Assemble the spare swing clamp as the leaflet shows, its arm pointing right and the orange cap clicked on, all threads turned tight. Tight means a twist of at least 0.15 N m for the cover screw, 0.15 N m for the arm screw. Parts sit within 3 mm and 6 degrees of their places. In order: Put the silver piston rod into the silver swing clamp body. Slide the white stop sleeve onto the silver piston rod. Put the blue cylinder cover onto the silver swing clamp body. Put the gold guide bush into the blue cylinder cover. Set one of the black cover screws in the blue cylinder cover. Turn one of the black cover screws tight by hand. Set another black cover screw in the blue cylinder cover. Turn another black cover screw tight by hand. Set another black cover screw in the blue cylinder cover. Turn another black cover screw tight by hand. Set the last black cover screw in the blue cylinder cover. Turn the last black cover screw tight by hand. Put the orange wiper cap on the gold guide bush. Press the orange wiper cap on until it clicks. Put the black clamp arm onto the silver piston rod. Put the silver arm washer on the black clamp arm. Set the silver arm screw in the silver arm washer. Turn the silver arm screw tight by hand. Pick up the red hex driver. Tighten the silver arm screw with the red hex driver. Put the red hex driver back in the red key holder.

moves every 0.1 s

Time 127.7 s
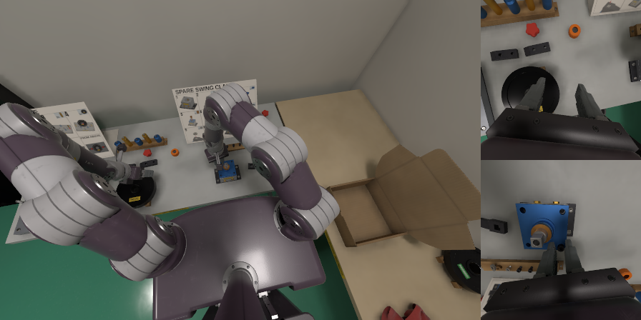C563 R477700351499600502412500452019e497579327 L398683332507593537598500483060e408562296

R502500500500439499500
R502500499500439500500
R501499499500439500500
R501499500501439499500
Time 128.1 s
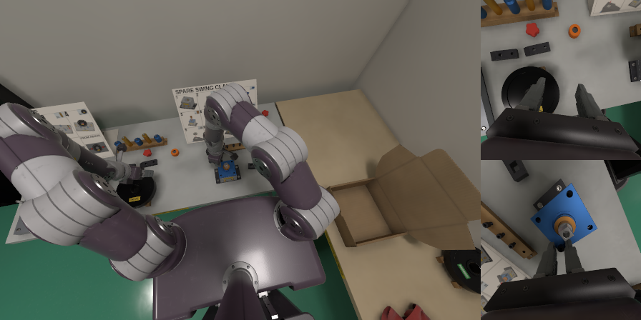C563 R478700351499600501482501402019e497580327 L398683332507593537598500483060e408562296

R501499500501439499500
R501499499501438499500e498499503 Le501500501
R501499499501438500500
R501500499500438500500
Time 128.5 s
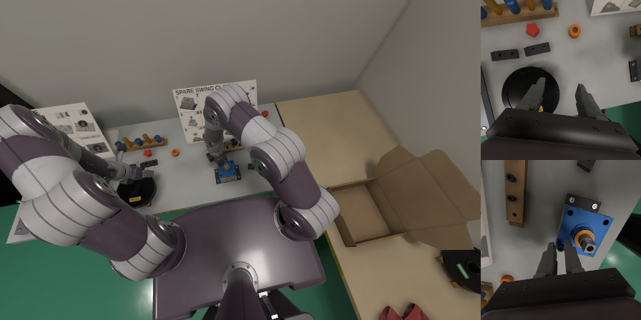C563 R477701351499600502565502424019e497580328 L398684332507593537598500483060e408563296

R502500499500439499500
R501499500501440499500
R501499500501446500500
R501499499500458500481
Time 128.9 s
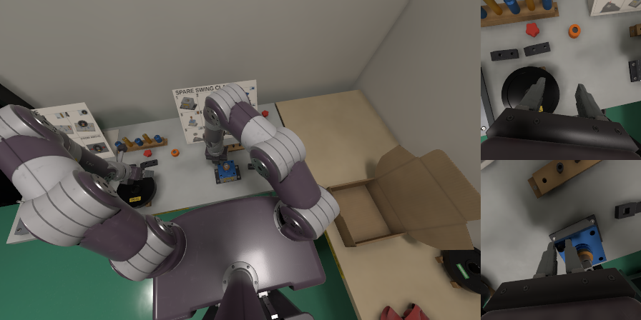C563 R477701351499600502600501499019e497580328 L398684332507593537598500483060e408563296

R501499499500491500500
R501499499500525500500
R502499499500548501500
R502499499500558501500
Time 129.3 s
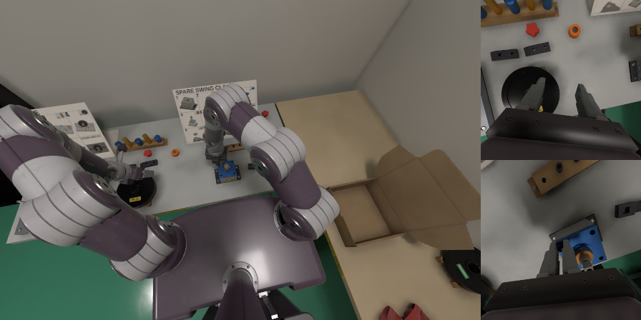C563 R478701351499600502598501479012e497580328 L398684332507593537598500483060e409563296

R502499499500561501500
R502499499500561501500
R502499499499561501500
R501499499499562501500
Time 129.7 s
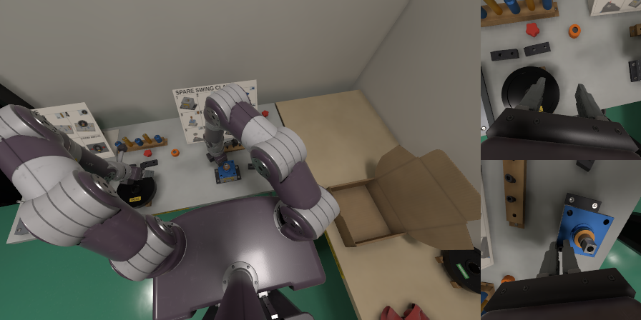C563 R478701351499600502545502411012e497580328 L398684332507593537598500483060e409563296

R501499499500561501500
R501499499500561501500
R501499499499561501500
R501499499499562501500
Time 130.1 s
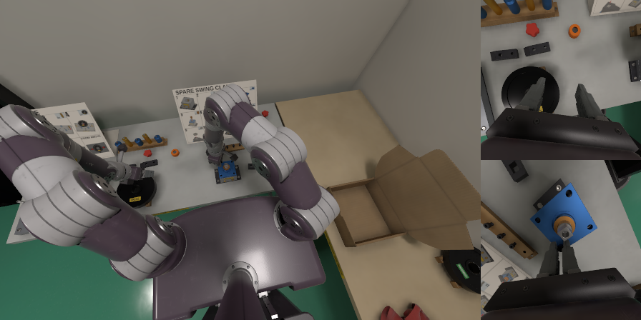C563 R478701351499600502459501409012e497580327 L398684332507593537598500483060e408563296

R501499499500561501500
R501499500500561501500
R501499500500561502500
R501499500500562502500
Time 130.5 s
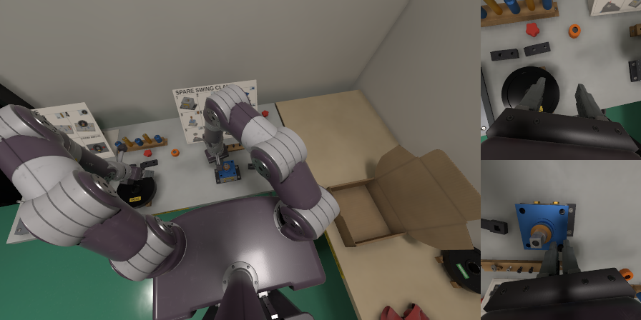C563 R478701351500600502404500474012e497580327 L398684332507593537598500483060e409563296

R501499500500562501500
R501499500499561501500
R501499500500561502500
R501499500500560501500
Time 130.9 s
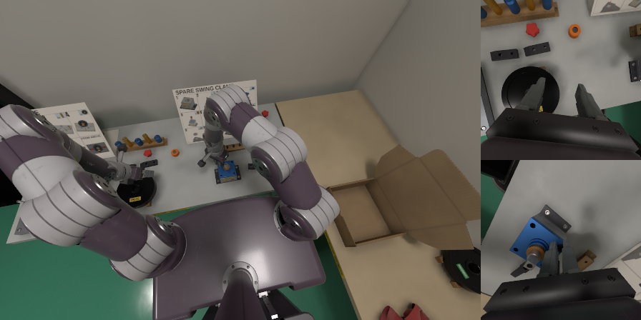C563 R477701351499600501419499559012e497581327 L398684332507593537598500483060e409563296

R501499500500560501500
R502499500500561501500
R502499500500562501500
R502499500500561501500
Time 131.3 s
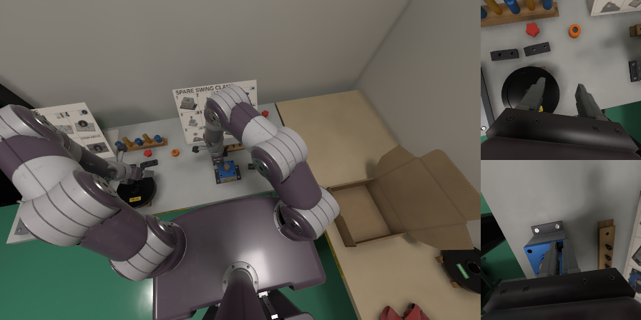C563 R477701351499600501495499600012e497581327 L398684332507593537598500483060e409563296

R502499500500554500500
R502499500500544500500
R502499500500527500500
hold
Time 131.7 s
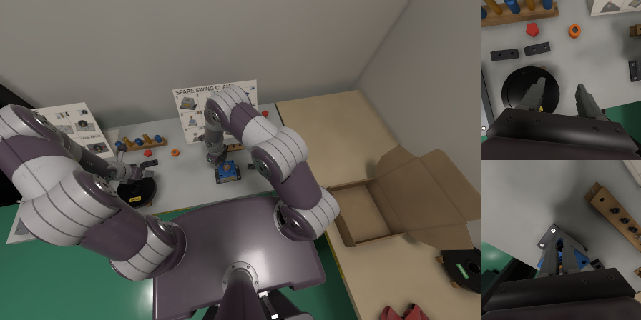C563 R477701351499600501554499584012e497581327 L398684332507593537598500483060e409563296

hold
hold
R501499499500500500500
hold
hold
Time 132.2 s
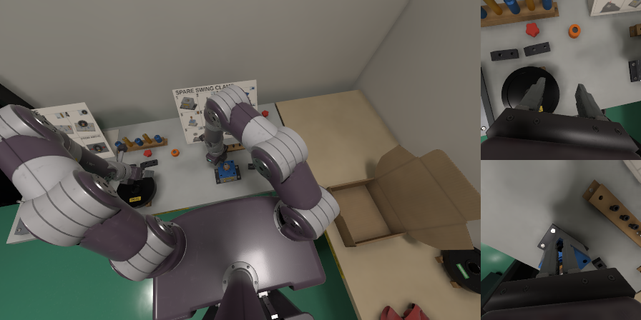C563 R477701351499600501556499583012e497581327 L398684332507593537598500483060e408563296

hold
R502499500501482500510
R502499500501463500507
R502499499500450499500
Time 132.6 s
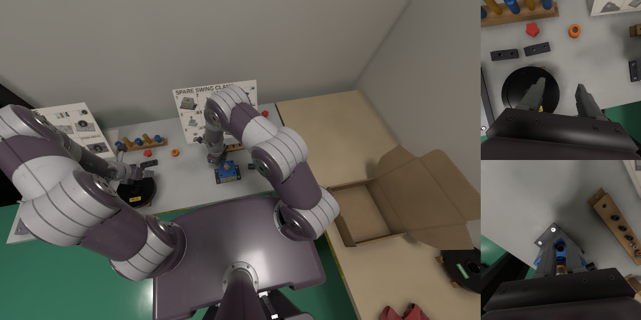C563 R477701351499600502533498594019e497581327 L398684332507593537598500483060e409563296

R501499499500443499500
R501499499500439500500
R501499499500439500500
R501499499501439499500
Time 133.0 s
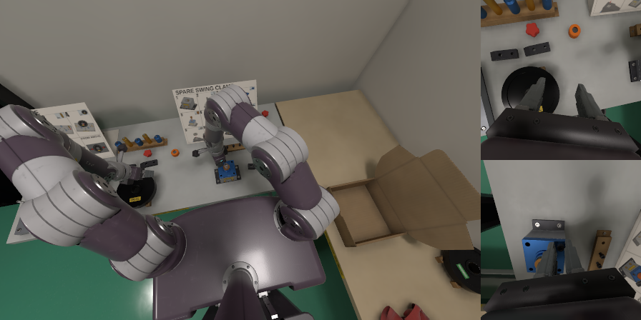C563 R477701351499600501461498592019e497581327 L398684332507593537598500483060e408563296

R501499499501438499500
R501500499500438499500
R501500499500442499500
R501499499500456500500
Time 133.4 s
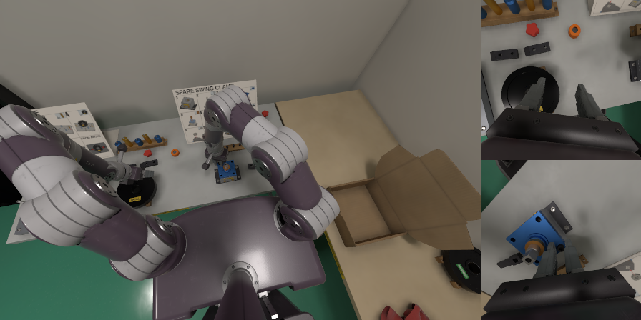C563 R477701351499600502404499528019e497581327 L398684332507593537598500483060e408563296

R502499499500470500500
R502499500500478500500
R501499499500480500500
R501499499500480500500
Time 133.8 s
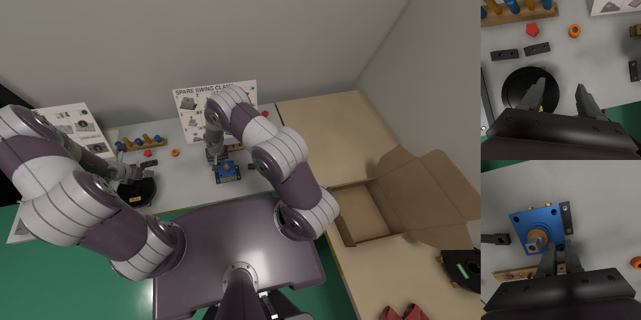C563 R477701351499600501402499480019e497581327 L398684332507593537598500483060e408563296

R501499499500480499500
R501499500501480499500
R501499499501480500500
R502499499500480500500
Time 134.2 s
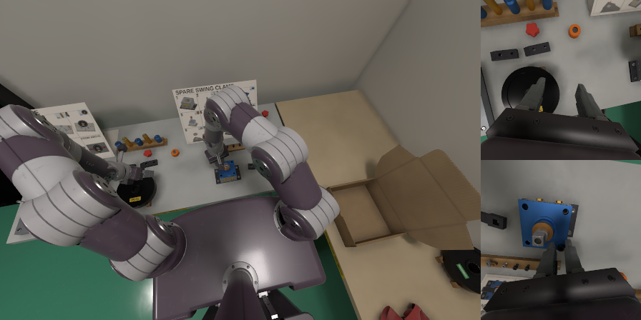C563 R477701351499600502412500452019e497581327 L398684332507593537598500483060e408563296

R502499499500480500500
R501500500500480500500
R501500499500480500500
R501499499500480500500
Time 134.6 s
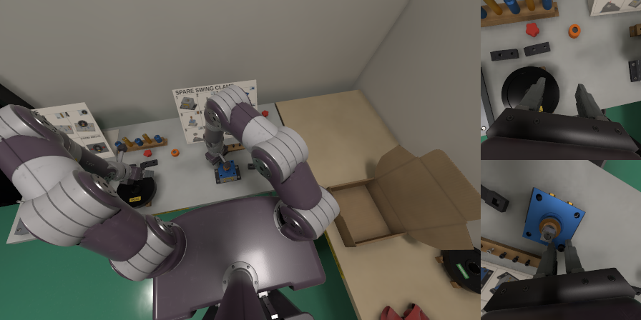C563 R478701351499600502430500428019e497581327 L398684332507593537598500483060e408563296

R501499499500480500500
R501499500500480500500
R501499500500480500500
R501499499501481500500
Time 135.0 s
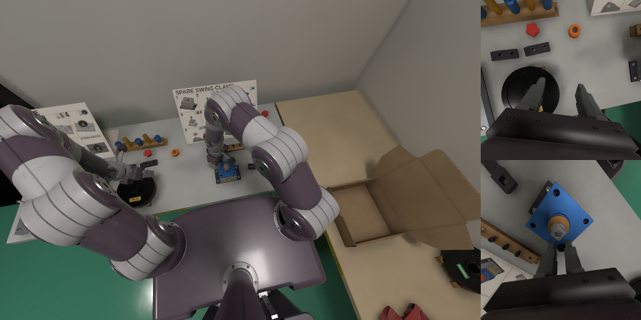C563 R477701351499600501454501411019e497581327 L398684332507593537598500483060e408563296

R501499499501478500500
R501499499500463499500
R501499500500451499500
R502499500500457500500
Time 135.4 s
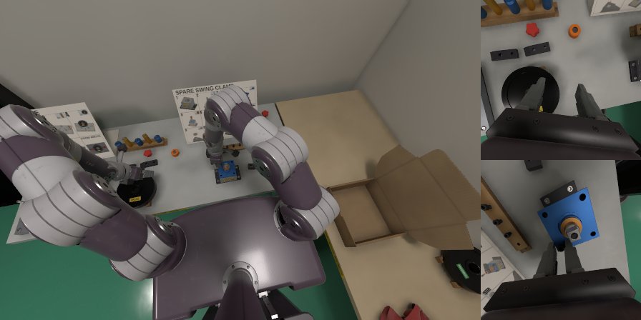C563 R477701351499600501503501400019e497581327 L398684332507593537598500483060e408563296

R502499499501470500500
R501499499501478500500
R501499499500480500500
R501499499500480500500
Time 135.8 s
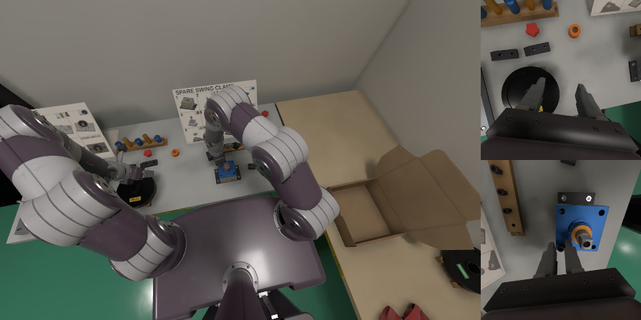C563 R478701351499600502540502408019e498581327 L398684332507593537598500483060e408563296

R501500500500478500500
R501500500501464499500
R501499499501449499500
R501499499500440499500
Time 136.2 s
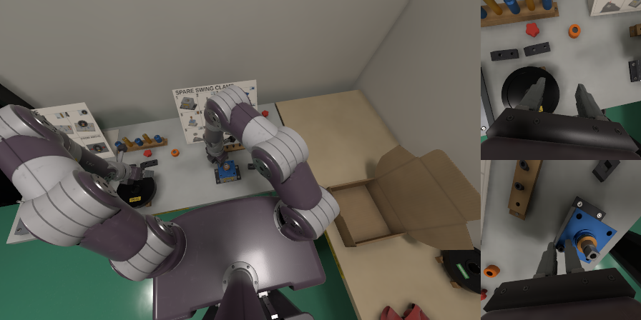C563 R477701351499600502580502440019e497581327 L398684332507593537598500483060e408563296

R501499499500440499500
R501499499500445500500
R501499499500458500481
R502499500500491500500
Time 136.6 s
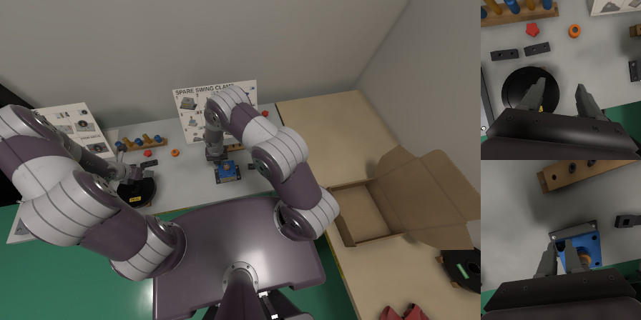C563 R477701351499600501600501507019e497581327 L398684332507593537598500483060e408563296

R502499500500525501500
R502499499500548501500
R502499499500559501500
R502499499500562501500
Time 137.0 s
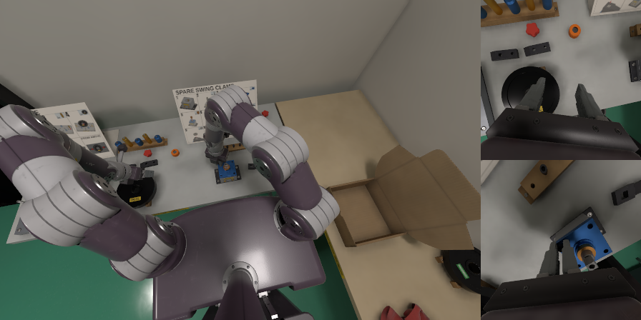C563 R478701351499600501591502458012e498581327 L398684332507593537598500483060e409563296

R502499499500561501500
R502499499500562500500
R501499499499561500500
R501499499499561501500
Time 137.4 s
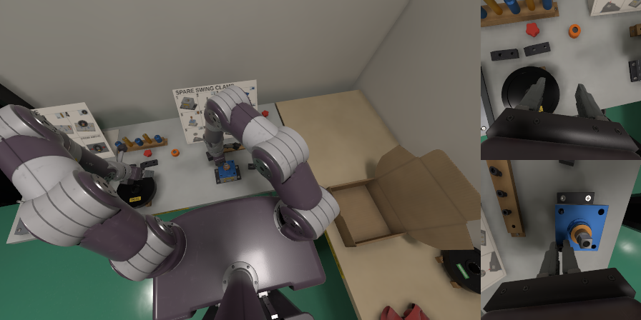C563 R478701351500600502524502403012e498581327 L398684332507593537598500483060e409563296

R501499499500561501500
R501499499500561501500
R501499499500561501500
R501499499500561501500
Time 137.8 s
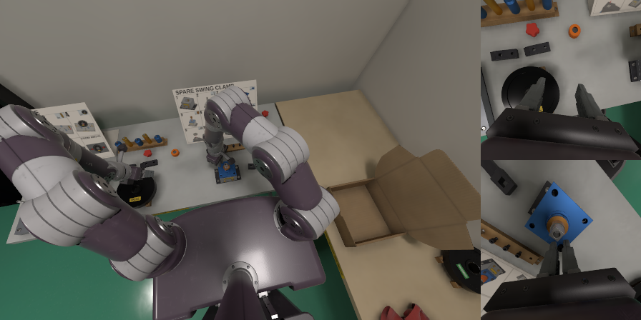C563 R478701351500600502440501420012e497581327 L398684332507593537598500483060e409563296

R501499500500558501500
R501499500500545501500
R501499500500530501500
R501499500500522501500
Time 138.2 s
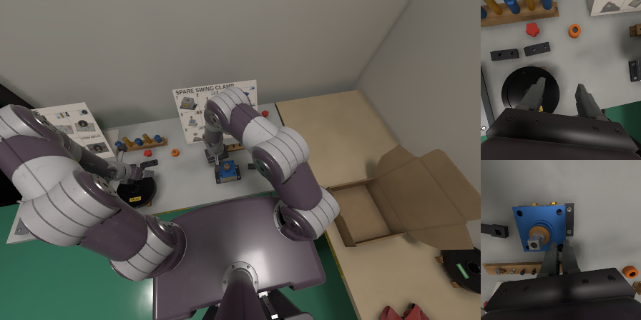C563 R478701351500600502404500473012e497581327 L398684332507593537598500483060e409563296

R501499500500521501500
R501499500500520501500
R501499500500520501500
R501499500500520501500
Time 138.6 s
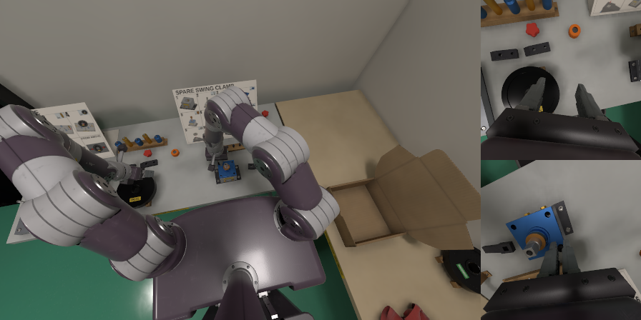C563 R477701351499600501400499503012e498581327 L398684332507593537598500483060e408563296

R501499500501520501500
R501499500501520500500
R501499500500520500500
R501499500500520501500
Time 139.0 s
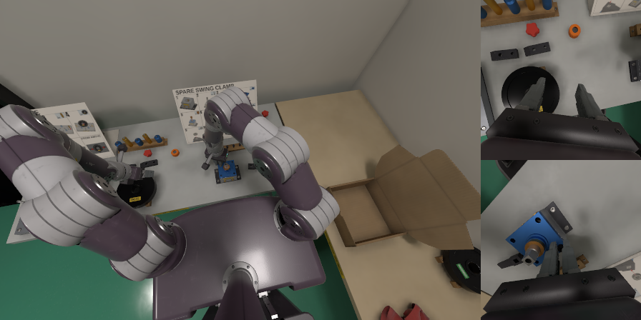C563 R477701351499600501405499532012e498581327 L398684332507593537598500483060e408563296

R501499500500523501500
R501499500500536501500
R501499500500549501500
R501499500500543501500
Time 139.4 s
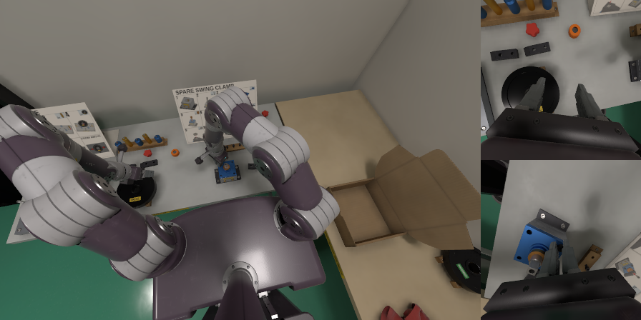C563 R477701351499600501433498574012e498581327 L398684332507593537598500483060e408563296

R502499500500530500500
R502499500500522500500
R502499500501520500500
R502499500501520500500
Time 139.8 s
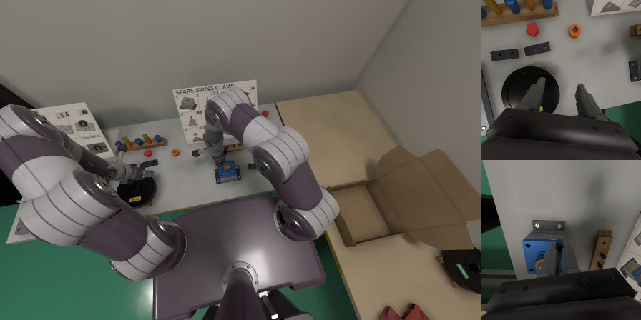C563 R478701351499600501465499594012e498581327 L398684332507593537598500483060e409563296

R502499500500523501500e498499503 Le501500500
R502499500500536501500
R502499500500550500500
R502499500500553500500
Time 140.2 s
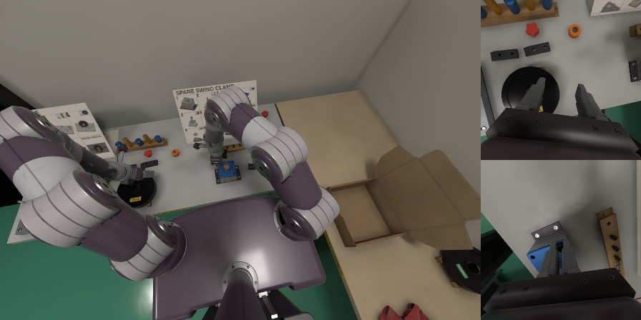C563 R477702351499600501516499599012e497582327 L398684332507593537598500483060e409564296

R502499500500542500510
R502499500500509500508
R501499499501475500500
R501499499501453500500
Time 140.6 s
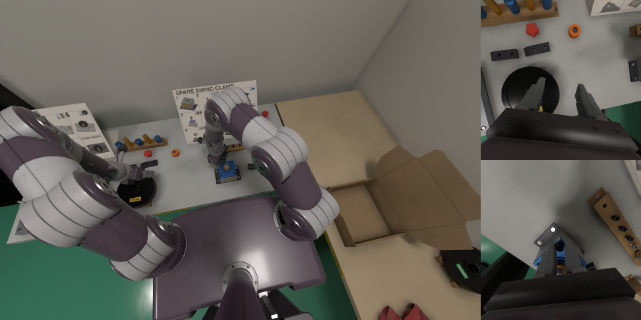C563 R477702351499600502533499594020e497582327 L398684332507593537598500483060e409564296

R501499499501442499500
R501500499500439499500
R501500499500439499500
R501499499500440499500
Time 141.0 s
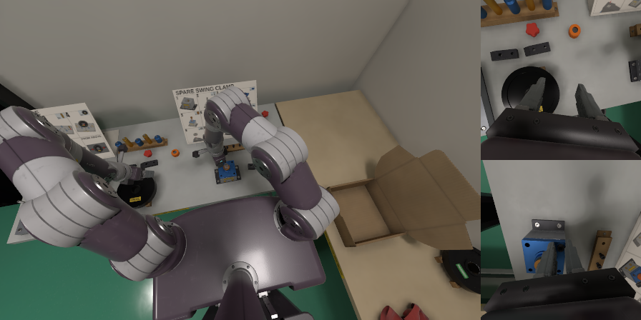C563 R477702351499600502450498587020e497582327 L398684332507593537598500483060e409564296

R501499499500442500500
R501499499500455500500
R502499499500470500500
R501499499500478500500
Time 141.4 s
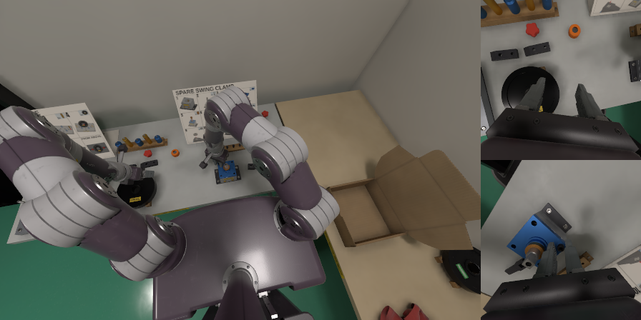C563 R477702351499600502408498538020e497582327 L398684332507593537598500483060e409564296

R501499499500480500500
R501499499500480500500
R501499499500480500500
R502499499501480499500
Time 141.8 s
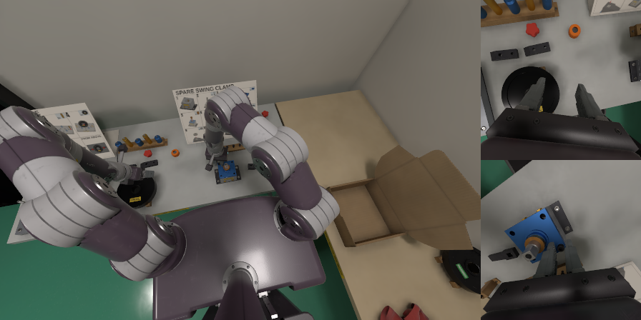C563 R477702351499600501401499513020e497582327 L398684332507593537598500483060e409564296

R502499499501480499500
R501500499500480500500
R501500499500480500500
R501499500500480500500
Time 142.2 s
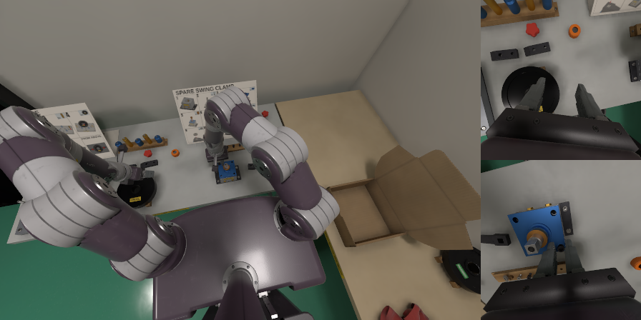C563 R477702351499600502402499480020e497582327 L398684332507593537598500483060e409564296

R501499500500480500500
R501499499500480500500
R502499499500480500500
R501499499500480500500
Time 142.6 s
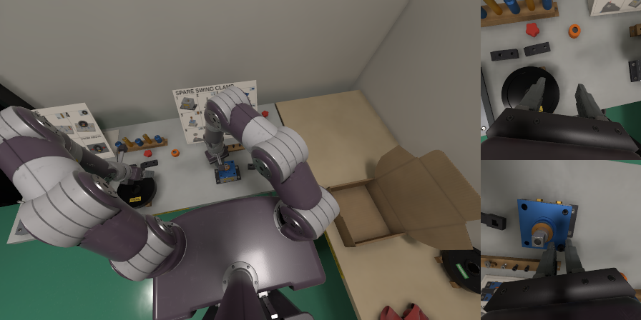C563 R477702351499600501412500452020e497582327 L398684332507593537598500483060e409564296

R501499499500480500500
R501499499501480500500
R502499500501477500500
R501499499500464499500
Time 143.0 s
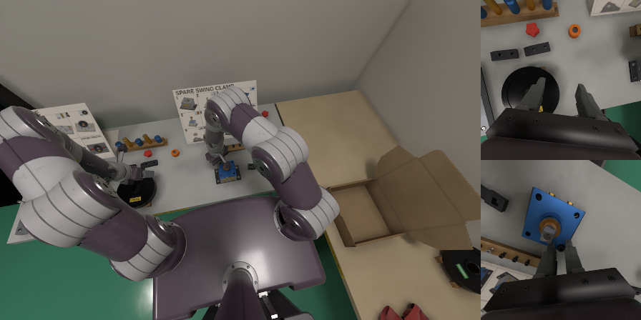C563 R478702351499600502431500427020e497582327 L398684332507593537598500483060e409564296

R501499499500452499500
R501500499500457499500
R502500500501470500500
R501499500501478500500
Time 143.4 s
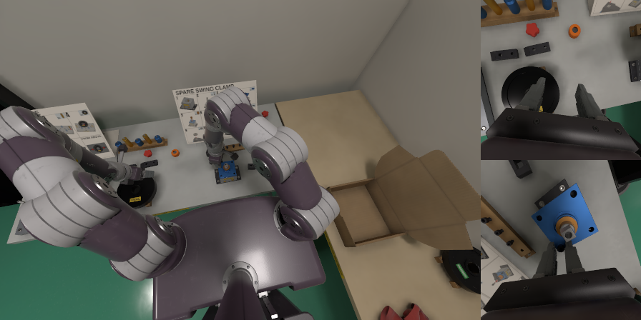C563 R478702351499600502482501402020e497582327 L398684332507593537598500483060e409564296

R501498499500480500500
R501499499500480500500
R501499500500477500500
R501499500500463499500
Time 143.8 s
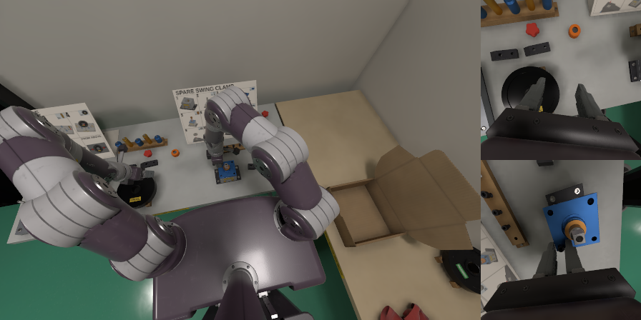C563 R478702351499600502508502400020e497582327 L398684332507593537598500483060e409564296

R501499499501449499500
R501500499501441500500
R501499499500439500500
R502499500500439499500
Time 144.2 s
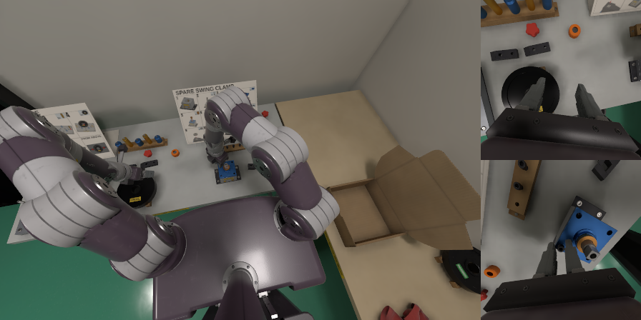C563 R477702351499600501580502440020e497582327 L398684332507593537598500483060e409564296

R501499500501440499500
R501500499501445500500
R501499499500455500500
R501499499500473500500
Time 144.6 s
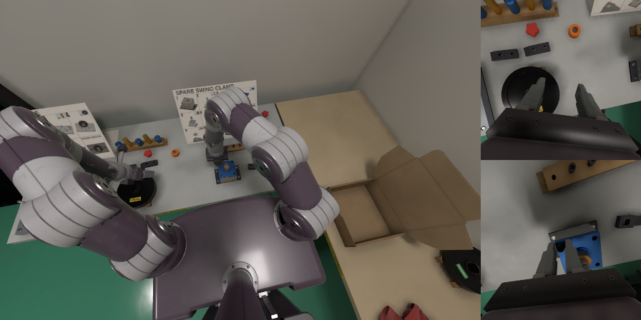C563 R478702351499600501599501514020e497582327 L398684332507593537598500483060e409564296

R501499499500490500500
hold
hold
R501499500500518500480
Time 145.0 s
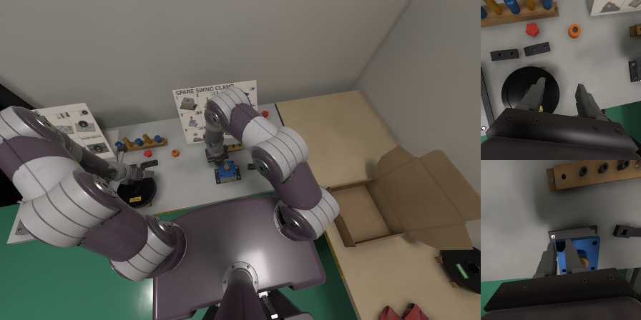C563 R477702351499600501597501523020e497582327 L398684332507593537598500483060e409564296

R501499500500537501500
R502499500500551501500
R502499499500557501500
R502499499500560500500
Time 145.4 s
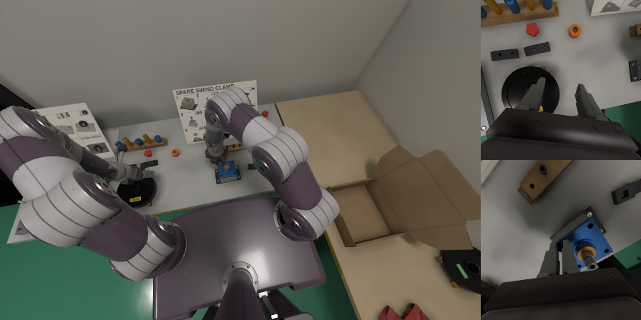C563 R478702351499600502591502458012e498582327 L398684332507593537598500483060e409564296

R502499499500561500500
R502499499500561501500
R502499499500561501500
R501499499499561501500
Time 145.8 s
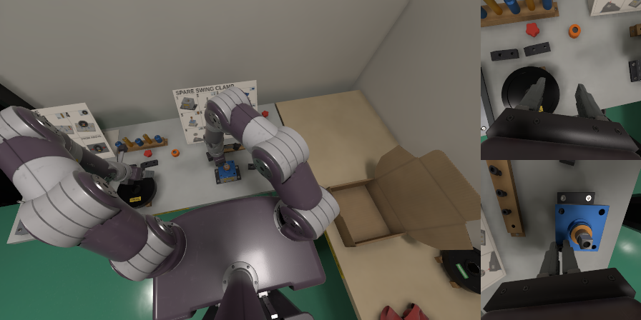C563 R478702351499600502524502403012e498582327 L398684332507593537598500483060e409564296

R501499499499558501500
R501499499500545501500
R501499499500530501500
R501499499500521501500
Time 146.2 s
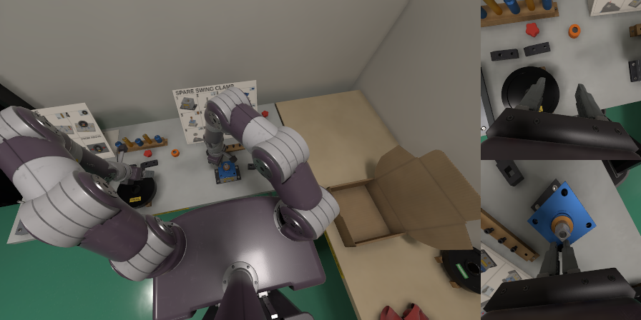C563 R477702351499600502459501409012e497582327 L398684332507593537598500483060e409564296

R501499500500520500500
R501499500500520500500
R501499500500520500500
R501499500500520501500
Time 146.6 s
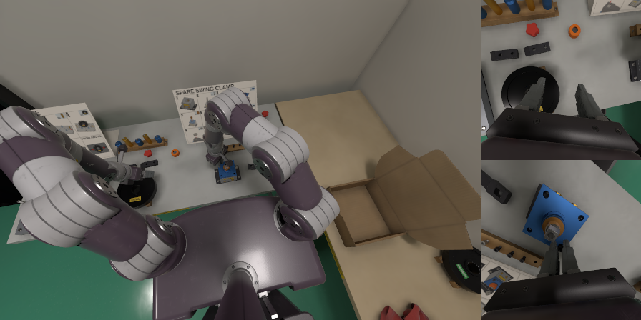C563 R478702351500600502435501424012e497582327 L398684332507593537598500483060e409564296

R501499500500520501500
R501499500500520501500
R501499500500520500500
R501499500500520500500
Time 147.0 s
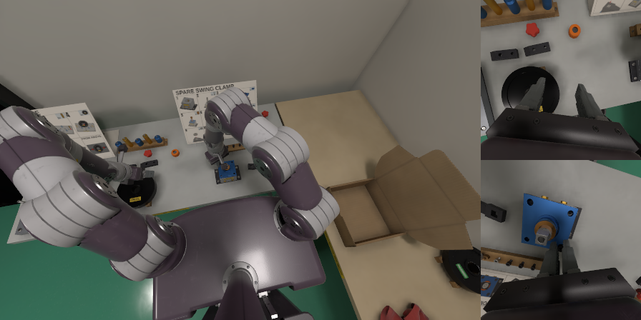C563 R477702351499600501415500447012e498582327 L398684332507593537598500483060e409564296

R501499500500520501500
R501499500500520501500
R501499500501520500500
R501499500501520500500
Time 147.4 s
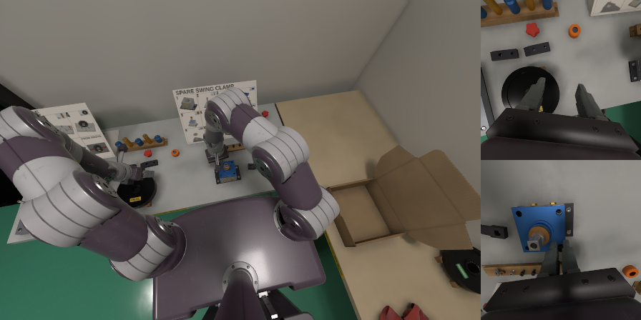C563 R477702351499600501404500474012e497582327 L398684332507593537598500483060e409564296

R501499500500520501500
R501499500500520501500
R501499500500523501500
R501499500500536501500
